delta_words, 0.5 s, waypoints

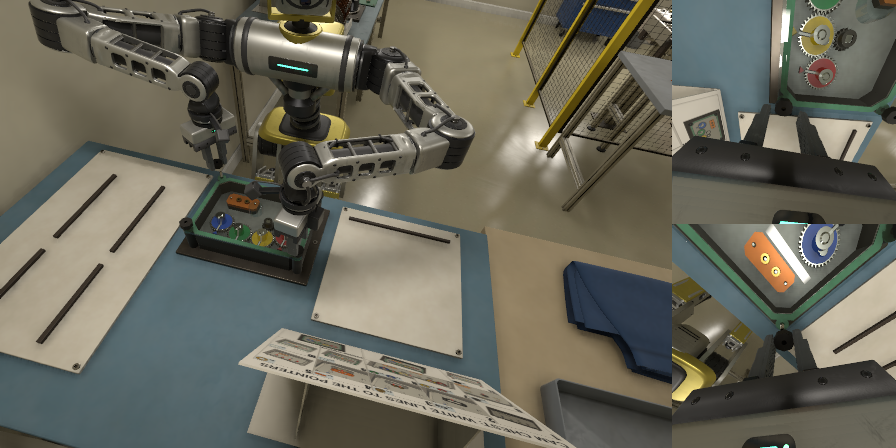R -235 578 640, 0 100 0, -66 0 -75, 25. L -19 575 412, 0 100 0, 36 0 93, 37. Base. Camera 692, 8 77 63, 99 -11 0

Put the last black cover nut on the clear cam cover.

R right 5 down 6 near 2 ccw 7 close 8 L down 3 tipaway 0 B500500500
